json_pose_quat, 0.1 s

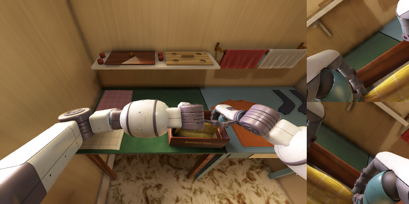R 556 -341 143, 9 -1 -100, 100 -2 9, 0, tips 22 54 150, 30 70 153, 6 67 152. L 573 -163 141, 9 0 -100, -99 6 -9, 0, tips 22 -49 153, 33 -63 155, 6 -59 154. Base. Head 0 46. Camera 187 0 683, 70 0 -72, 0 -100 0
{"right": {"position": [0.556, -0.341, 0.143], "rotation": [0.032, 0.714, 0.699, 0.028], "gripper": 0.000, "thumb": [0.022, 0.054, 0.150], "index": [0.030, 0.070, 0.153], "middle": [0.006, 0.067, 0.152]}, "left": {"position": [0.573, -0.163, 0.141], "rotation": [0.035, -0.684, 0.728, -0.032], "gripper": 0.000, "thumb": [0.022, -0.049, 0.153], "index": [0.033, -0.063, 0.155], "middle": [0.006, -0.059, 0.154]}, "base": [0.000, 0.000, 0.000], "head": [-0.002, 0.798]}

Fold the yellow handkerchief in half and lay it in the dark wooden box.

{"right": {"position": [0.557, -0.341, 0.143], "rotation": [0.033, 0.714, 0.699, 0.029], "thumb": [0.024, 0.069, 0.144], "index": [0.029, 0.057, 0.148], "middle": [0.006, 0.064, 0.151]}, "left": {"position": [0.575, -0.162, 0.140], "rotation": [0.035, -0.683, 0.728, -0.032], "thumb": [0.025, -0.073, 0.143], "index": [0.029, -0.047, 0.147], "middle": [0.007, -0.052, 0.150]}}
